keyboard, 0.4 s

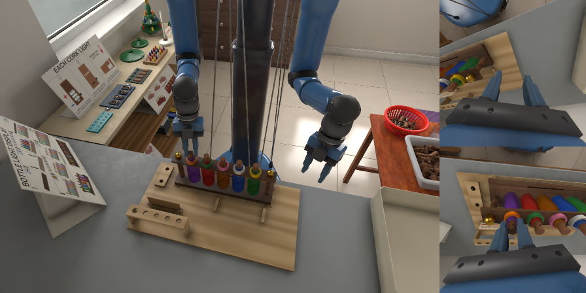R -115 678 598, 0 97 -26, 100 0 0, 22. L 269 657 486, -14 98 -15, 72 0 -69, 46. Base. Camera 855, -2 74 67, 100 3 0

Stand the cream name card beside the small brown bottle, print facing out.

R> a1 r7 w2 q1 z11
